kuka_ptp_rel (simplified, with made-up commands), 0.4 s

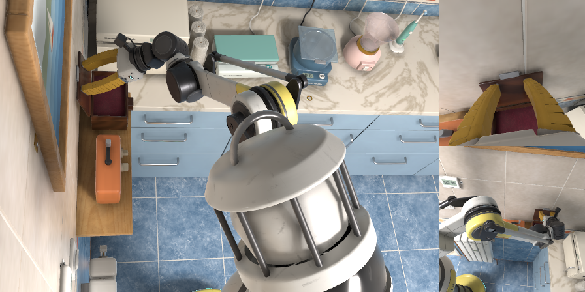R joints -23 66 137 -128 -71 -76, 653 475 166, 0 81 -59, 100 0 0, 54. Torso joints 491. Camera -75 410 1376, 39 -21 -89, -8 -98 19

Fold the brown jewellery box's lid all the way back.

PTP_REL {A1 0.39, A2 -0.14, A3 0.20, A4 0.10, A5 -0.30, A6 -0.25}
GRIP(54.1)
